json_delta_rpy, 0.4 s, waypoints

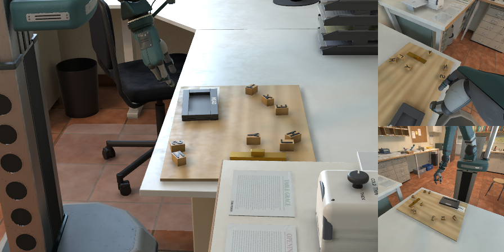R 374 -218 167, 41 36 -84, -5 -91 -42, 19, tips 15 24 125, 15 72 125, 6 43 74. Base. Camera 452 -1701 732, -2 90 -43, 100 1 -4

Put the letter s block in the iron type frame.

{"arm": {"position": {"x": -9.2, "y": -82.0, "z": -63.5}, "rotation": {"roll": -9.3, "pitch": 3.0, "yaw": 8.9}, "grip": 0.15, "thumb": {"thumb_x": -0.1, "thumb_y": -0.7, "thumb_z": 0.0}, "index": {"index_x": -0.4, "index_y": -2.0, "index_z": 0.6}, "middle": {"middle_x": 0.0, "middle_y": 0.8, "middle_z": 0.5}}, "base": {"forward": 0.6, "left": 0.0, "turn_left": -0.1}}
